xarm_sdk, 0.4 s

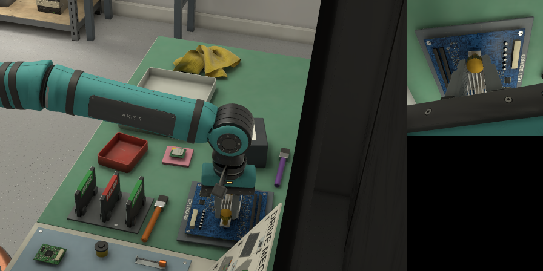R 854 123 62, 0 0 -100, -97 -26 0, 23. Camera 1078 -896 1056, -21 77 -60, 96 29 3
arm.set_servo_cartesian([854.0, 123.0, 62.0, -179.8, 0.1, -75.2])
arm.set_gripper_position(181)

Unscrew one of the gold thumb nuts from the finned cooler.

arm.set_servo_cartesian([853.9, 122.7, 62.4, -179.8, 0.1, -18.6])
arm.set_gripper_position(0)
